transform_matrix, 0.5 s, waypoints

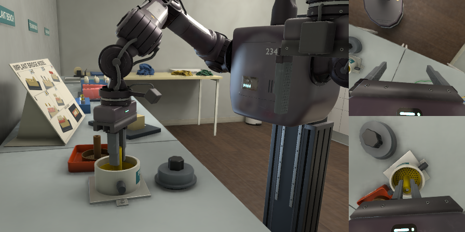R 572 -18 71, 0 0 -100, 79 62 0, 18. L 450 352 230, 0 0 -100, 0 100 0, 110. Base. Camera 829 548 310, -57 -79 -23, -81 58 2
right matrix: -0.618 0.786 -0.001 0.572 0.786 0.618 0.001 -0.018 0.002 0.000 -1.000 0.071; gripper: 0.018
left matrix: -1.000 0.000 -0.002 0.450 0.000 1.000 -0.002 0.352 0.002 -0.002 -1.000 0.230; gripper: 0.110
base: 0.000 0.000 0.000

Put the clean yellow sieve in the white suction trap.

right matrix: -0.623 0.782 0.000 0.572 0.782 0.623 0.004 -0.018 0.003 0.003 -1.000 0.058; gripper: 0.012
left matrix: -1.000 0.000 -0.001 0.450 0.000 1.000 -0.001 0.352 0.001 -0.001 -1.000 0.230
